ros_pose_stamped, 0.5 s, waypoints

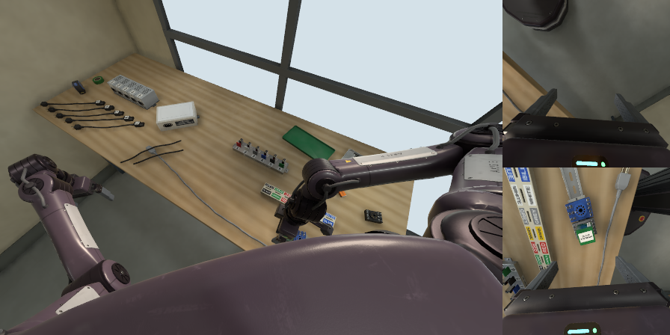R 267 -158 914, 11 13 -99, -79 62 -1, 110. L 503 463 916, 0 0 -100, 0 100 0, 110. Base. Camera 122 -17 1537, 52 -13 -85, -24 -97 0
right_pose: {position: {x: 0.2673, y: -0.1578, z: 0.9137}, orientation: {x: -0.437, y: 0.895, z: 0.033, w: 0.078}}
right_gripper: {position: 0.1100}
left_pose: {position: {x: 0.5035, y: 0.4633, z: 0.9157}, orientation: {x: 0.000, y: -1.000, z: 0.000, w: 0.001}}
left_gripper: {position: 0.1100}
base: {forward: 0.0000, left: 0.0000, turn_left: 0.000}

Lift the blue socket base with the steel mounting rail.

right_pose: {position: {x: 0.2295, y: -0.2034, z: 0.9235}, orientation: {x: -0.515, y: 0.857, z: 0.001, w: 0.000}}
left_pose: {position: {x: 0.5034, y: 0.4635, z: 0.9158}, orientation: {x: 0.000, y: -1.000, z: 0.000, w: 0.001}}
